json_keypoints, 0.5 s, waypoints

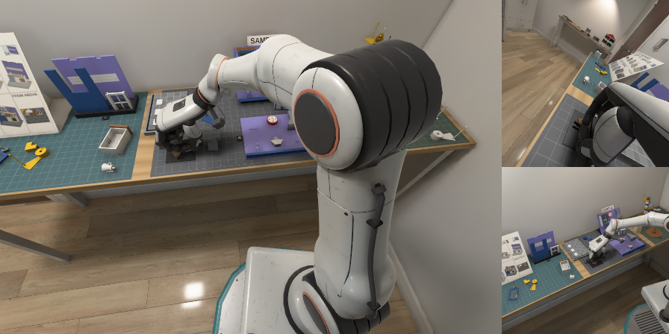R 438 428 16, -8 13 -99, -17 98 14, 0, tips 24 52 155, 27 72 155, 9 63 91, -14 59 81, -31 58 74. Base. Camera 12 164 581, 56 5 -83, 9 -100 0
{"arm": {"points": [447.5, 412.9, 134.3, 440.1, 418.5, 14.2, 436.8, 438.0, 17.0], "thumb": [24.4, 52.2, 155.3], "index": [27.5, 72.3, 154.7], "middle": [9.4, 63.4, 91.3], "ring": [-14.2, 59.5, 81.5], "little": [-30.6, 58.4, 74.1]}, "base": [0.0, 0.0, 0.000]}

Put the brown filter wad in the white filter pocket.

{"arm": {"points": [455.2, 391.0, 128.1, 440.5, 411.0, 10.3, 438.1, 430.2, 15.5], "thumb": [25.4, 57.1, 152.4], "index": [27.5, 70.9, 154.6], "middle": [9.4, 62.8, 91.8], "ring": [-14.3, 60.1, 81.2], "little": [-29.4, 57.5, 74.8]}, "base": [0.0, 0.1, 0.000]}
